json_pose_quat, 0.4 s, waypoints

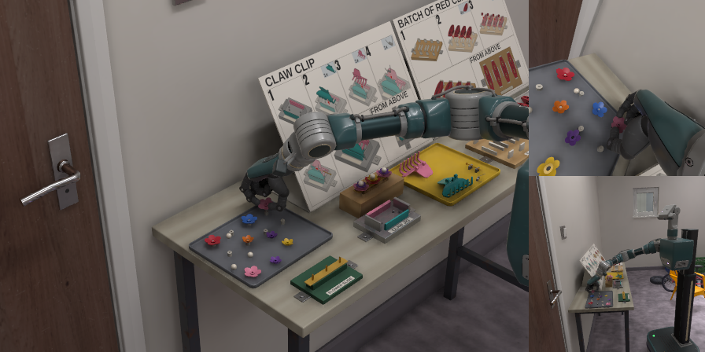R 674 -55 25, 1 1 -100, 100 7 1, 10, tips 18 28 107, 18 64 108, 7 43 70, -10 40 62, -22 40 57. Camera -207 1178 1056, 49 -69 -53, -82 -57 -2
{"arm": {"position": [0.674, -0.055, 0.025], "rotation": [0.000, 0.684, 0.730, 0.008], "gripper": 0.010, "thumb": [0.018, 0.028, 0.107], "index": [0.018, 0.064, 0.108], "middle": [0.007, 0.043, 0.070], "ring": [-0.010, 0.040, 0.062], "little": [-0.022, 0.040, 0.057]}}

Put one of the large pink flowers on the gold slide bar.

{"arm": {"position": [0.669, -0.052, 0.039], "rotation": [-0.001, 0.687, 0.727, 0.008], "gripper": 0.008, "thumb": [0.017, 0.030, 0.106], "index": [0.018, 0.061, 0.107], "middle": [0.007, 0.043, 0.071], "ring": [-0.010, 0.040, 0.063], "little": [-0.021, 0.040, 0.057]}}
